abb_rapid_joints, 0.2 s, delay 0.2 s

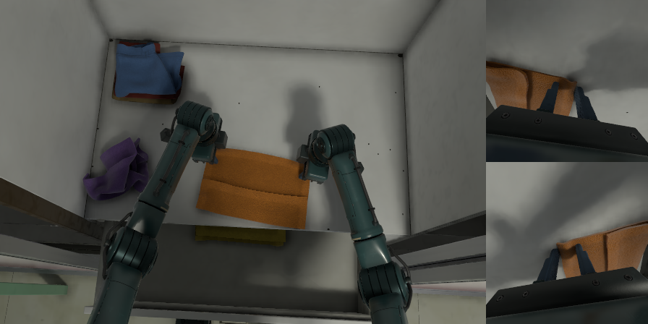R joints 40 9 -28 64 33 -96 120, 543 -137 795, -2 16 -99, -99 14 4, 33. L joints 51 0 -30 44 32 -90 103, 573 88 796, -5 -16 -99, 99 -14 -3, 32. Torso joints 425. Base. Camera 237 15 1916, 27 0 -96, 5 -100 1
T_ROB_R: MoveAbsJ [40.5,8.8,-27.6,63.7,33.3,-95.5,119.5], vmax, fine, tool0;
T_ROB_R: g_MoveTo 32.6;
T_ROB_L: MoveAbsJ [50.5,0.0,-30.4,44.3,32.3,-90.2,103.0], vmax, fine, tool0;
T_ROB_L: g_MoveTo 32.3;
Set_torso [425.3];
Set_base [0.0,0.0,0.0];

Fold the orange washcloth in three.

T_ROB_R: MoveAbsJ [38.9,9.3,-27.5,66.2,33.1,-95.7,120.1], vmax, fine, tool0;
T_ROB_R: g_MoveTo 22.7;
T_ROB_L: MoveAbsJ [48.7,0.8,-30.3,47.9,32.2,-91.4,103.9], vmax, fine, tool0;
T_ROB_L: g_MoveTo 22.3;
Set_base [-0.2,0.0,0.0];
